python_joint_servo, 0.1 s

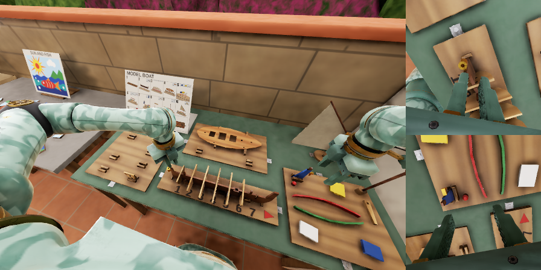R joints 99 59 -99 109 119 -99 -11, 453 -295 169, 0 0 -100, -100 -2 0, 55. L joints 80 56 -90 127 106 -102 -21, 368 218 116, 1 -1 -100, 82 -57 1, 16. Torso joints 346. Base. Head 17 47. Camera 139 23 569, 65 20 -73, 29 -96 0
right.servo_j([1.721, 1.030, -1.734, 1.901, 2.074, -1.730, -0.187])
right.gripper.move(0.055)
left.servo_j([1.395, 0.974, -1.565, 2.223, 1.850, -1.782, -0.360])
left.gripper.move(0.016)
torso.move(0.346)
base.move(0.000, 0.000, 0.000)
head.move(0.299, 0.824)

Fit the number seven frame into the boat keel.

right.servo_j([1.722, 1.030, -1.734, 1.902, 2.074, -1.731, -0.186])
left.servo_j([1.372, 1.145, -1.546, 2.245, 1.836, -1.734, -0.372])
